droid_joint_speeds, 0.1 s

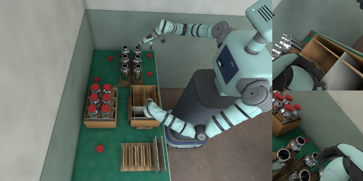R joints 34 51 -14 115 78 -111 73, 500 -286 311, 0 0 -100, 100 -1 0, 60, tips 13 3 105, 20 75 105, 5 76 105. L joints 39 24 -31 75 100 -89 -39, 480 83 122, 2 -6 -100, 6 100 -6, 0, tips 12 -32 104, 20 -45 105, 6 -44 105. Torso joints 305. Base. Camera 640 567 1086, -7 -54 -84, -100 3 6

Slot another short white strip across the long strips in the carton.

[0.00, 0.00, 0.00, 0.00, 0.00, 0.00, 0.00, 0.25, 0.000, 0.000, 0.000, 0.000, 0.000, 0.000, 0.000, 0.000, 0.000, 0.00, 0.00, 0.00, 0.00, 0.00, 0.00, 0.00, 0.99, 0.000, 0.059, 0.016, 0.006, -0.021, -0.003, 0.010, -0.034, 0.009, 0.000, 0.000, 0.000, 0.00]
